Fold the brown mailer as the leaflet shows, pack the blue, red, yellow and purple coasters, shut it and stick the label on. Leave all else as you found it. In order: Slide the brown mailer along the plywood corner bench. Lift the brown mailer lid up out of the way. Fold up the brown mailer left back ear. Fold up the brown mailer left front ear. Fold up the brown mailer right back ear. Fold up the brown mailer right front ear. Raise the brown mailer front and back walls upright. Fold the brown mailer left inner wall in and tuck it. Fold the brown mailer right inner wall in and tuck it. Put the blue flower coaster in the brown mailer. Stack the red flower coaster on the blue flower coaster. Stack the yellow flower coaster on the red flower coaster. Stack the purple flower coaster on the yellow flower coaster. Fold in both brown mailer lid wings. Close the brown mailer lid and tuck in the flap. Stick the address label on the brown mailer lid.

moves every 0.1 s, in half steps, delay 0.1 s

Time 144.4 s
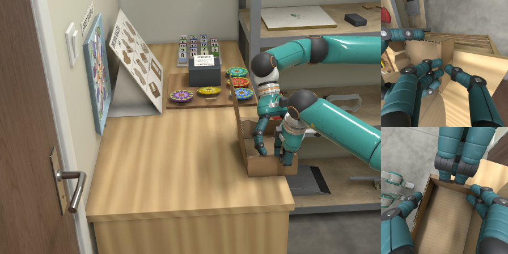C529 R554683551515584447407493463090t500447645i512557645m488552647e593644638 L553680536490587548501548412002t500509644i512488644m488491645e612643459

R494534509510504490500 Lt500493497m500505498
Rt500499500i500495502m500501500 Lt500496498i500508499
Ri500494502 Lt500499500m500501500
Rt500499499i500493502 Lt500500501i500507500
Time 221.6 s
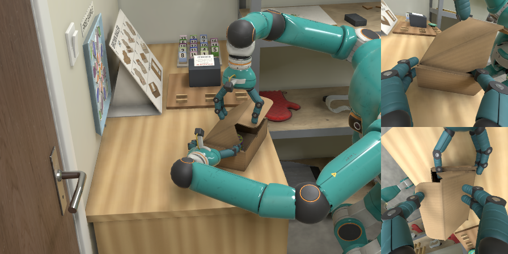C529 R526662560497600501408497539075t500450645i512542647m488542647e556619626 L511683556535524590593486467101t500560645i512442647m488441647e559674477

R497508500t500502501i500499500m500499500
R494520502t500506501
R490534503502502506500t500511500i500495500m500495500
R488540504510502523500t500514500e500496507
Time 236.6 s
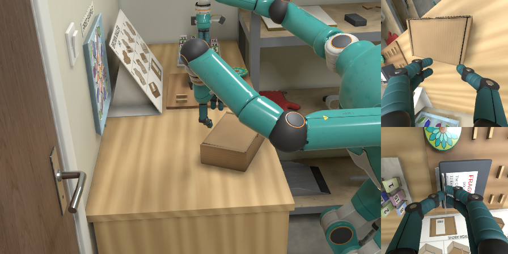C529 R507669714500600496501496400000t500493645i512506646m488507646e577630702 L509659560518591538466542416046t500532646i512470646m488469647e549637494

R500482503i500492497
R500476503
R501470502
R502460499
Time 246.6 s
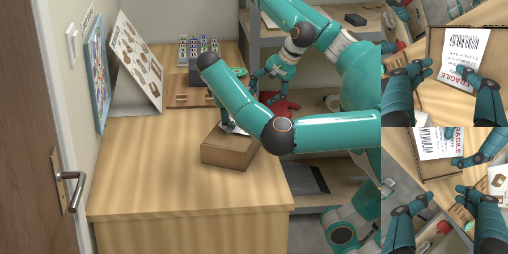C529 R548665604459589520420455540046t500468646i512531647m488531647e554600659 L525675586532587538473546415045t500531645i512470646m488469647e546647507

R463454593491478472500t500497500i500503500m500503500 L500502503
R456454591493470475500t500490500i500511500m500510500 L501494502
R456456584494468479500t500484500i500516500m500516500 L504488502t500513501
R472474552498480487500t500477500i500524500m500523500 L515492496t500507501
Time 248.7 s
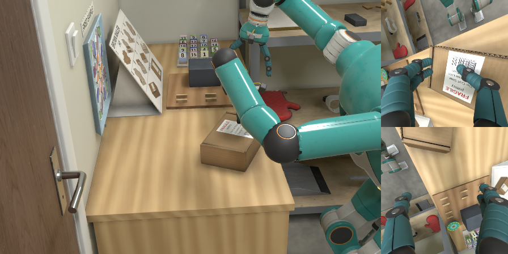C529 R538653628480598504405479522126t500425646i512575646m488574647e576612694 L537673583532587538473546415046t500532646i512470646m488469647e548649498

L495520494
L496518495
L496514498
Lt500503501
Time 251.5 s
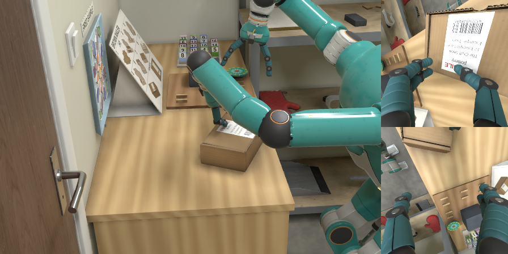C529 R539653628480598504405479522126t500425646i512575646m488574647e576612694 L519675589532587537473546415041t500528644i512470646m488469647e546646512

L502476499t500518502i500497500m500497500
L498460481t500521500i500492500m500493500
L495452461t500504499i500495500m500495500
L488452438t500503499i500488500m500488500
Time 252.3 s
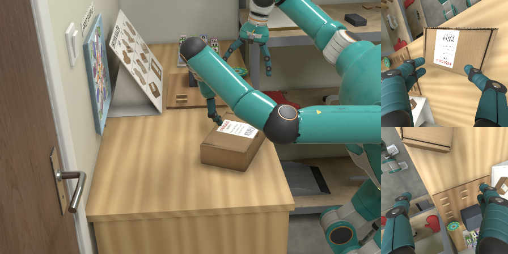C529 R538653628480598504405479522126t500425646i512575646m488574647e576611695 L515657567532587538473547416084t500551646i512450647m488450647e548635500

L483460422499500498500t500515500i500485500m500485500e518450464
L489476453t500522500i500478500m500480500e511470482
L496490485i500485500m500481499
Lt500510500i500490500m500488499
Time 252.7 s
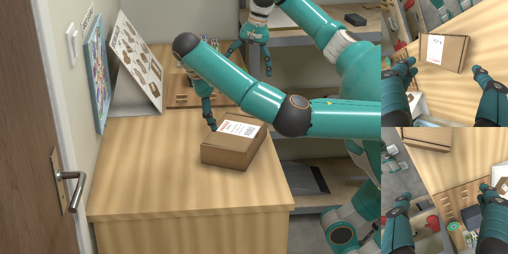C529 R538653628480598504405479522126t500425646i512575646m488574647e576612694 L513652556532587538474547416122t500571646i512431647m488431647e550628495

Lt500503500i500495500
Lt500502500
hold
hold
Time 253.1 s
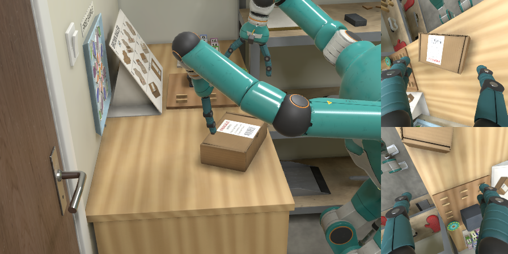C529 R538653628480598504405479522126t500425646i512575646m488574647e576612694 L513652556532587537474546415126t500575646i512426647m488426646e550628495

hold
hold
hold
hold
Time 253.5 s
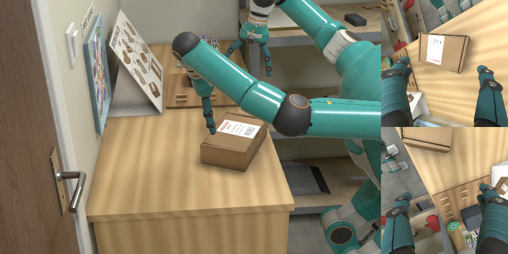C529 R538653628480598504405479522126t500425646i512575646m488574647e576612694 L513652556532587537474546415126t500575646i512426647m488426646e550628495

hold
hold
hold
hold
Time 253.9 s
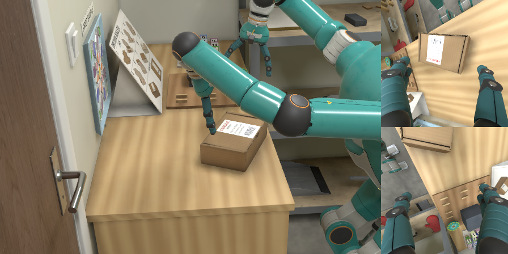C529 R538653628480598504405479522126t500425646i512575646m488574647e576612694 L513652556532587537474546415126t500575646i512426647m488426646e550628495

done
